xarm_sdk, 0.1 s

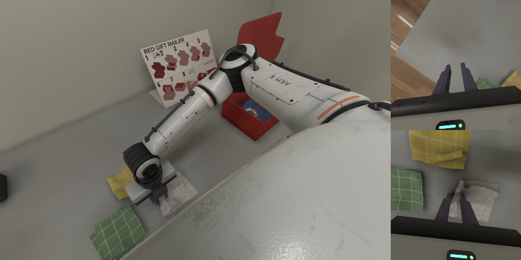R 339 -47 15, 0 2 -100, 6 -100 -2, 25. L 347 341 143, 9 0 -100, 80 -60 7, 28. Base. Head -36 50. Camera 132 -45 579, 52 -38 -77, -59 -81 0
right.set_servo_cartesian([339.0, -46.6, 15.3, -179.1, -0.1, 3.7])
right.set_gripper_position(169)
left.set_servo_cartesian([347.2, 341.0, 143.5, 176.0, -3.3, 53.1])
left.set_gripper_position(186)
base.move(0.0, 0.0, 0.0)
head.move(-36.0, 50.1)

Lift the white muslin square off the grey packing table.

right.set_servo_cartesian([337.7, -47.6, 23.8, -179.0, -0.1, 3.3])
right.set_gripper_position(234)
left.set_servo_cartesian([347.4, 340.9, 143.5, 176.1, -3.3, 53.1])
base.move(-0.1, 0.0, 0.0)
